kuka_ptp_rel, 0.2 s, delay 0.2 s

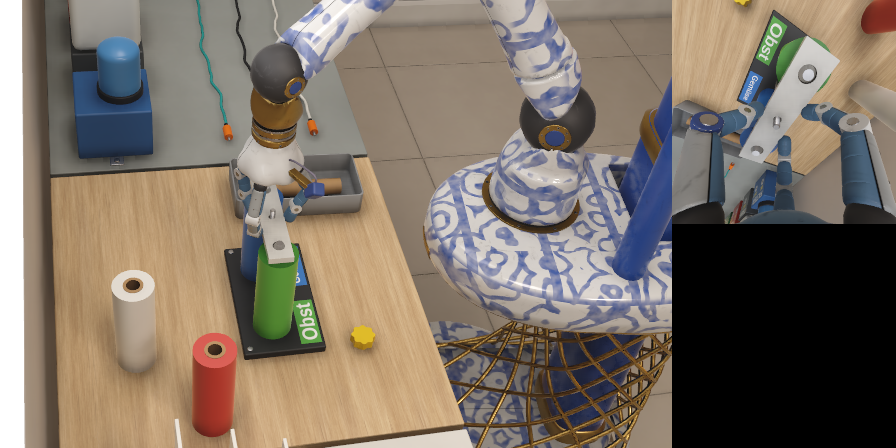R joints 18 27 42 102 -21 57 24, 498 112 192, 1 1 -100, 99 13 1, 47, tips 0 -34 146, 26 16 146, -26 16 146. Torso joints 457. Base. Camera 597 1152 1212, -14 -70 -70, -99 9 11

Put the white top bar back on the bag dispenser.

PTP_REL {A1 0.72, A2 -1.28, A3 0.82, A4 -0.81, A5 1.07, A6 1.90, A7 -1.77}
GRIP(58.5)
SET_thumb({thumb_x 0.0, thumb_y -5.0, thumb_z 0.1})
SET_index({index_x 4.4, index_y 2.2, index_z 0.0})
SET_middle({middle_x -5.7, middle_y 3.7, middle_z 0.1})
